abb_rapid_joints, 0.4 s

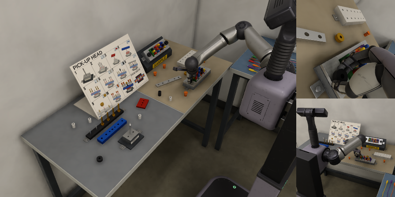R joints 109 29 50 102 75 84 -40, 505 -147 895, 0 1 -100, 39 -92 0, 18, tips 12 22 104, 20 52 105, 6 53 105, -8 35 48. Torso joints 784. Base. Camera -161 940 1833, 51 -56 -65, -74 -67 0
MoveAbsJ [109.4,28.9,49.7,102.0,75.0,83.8,-40.0], vmax, fine, tool0;
g_MoveTo 18.1;
Set_thumb [12.1,21.8,104.0];
Set_index [19.5,51.6,104.5];
Set_middle [5.8,53.4,104.8];
Set_ring [-8.2,34.7,47.9];
Set_torso [783.9];
Set_base [0.0,0.0,0.0];

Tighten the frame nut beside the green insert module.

MoveAbsJ [99.8,20.2,56.5,72.3,104.4,101.5,-7.8], vmax, fine, tool0;
g_MoveTo 3.4;
Set_thumb [13.9,41.8,97.5];
Set_index [18.2,44.0,101.7];
Set_middle [5.1,44.8,101.3];
Set_ring [-8.2,35.5,47.0];
Set_base [0.0,0.1,0.0];
